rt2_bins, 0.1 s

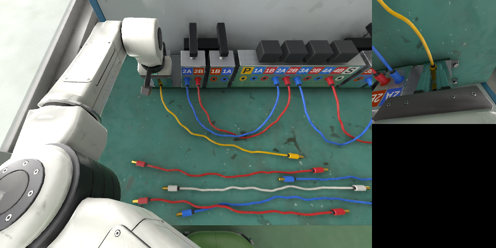R 864 286 82, 24 0 -97, 0 100 0, 15. Base. Head 0 67. Camera 499 195 543, 39 0 -92, 0 -100 0

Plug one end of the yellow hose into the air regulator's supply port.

0 124 128 127 128 133 128 181 128 128 128 128 128
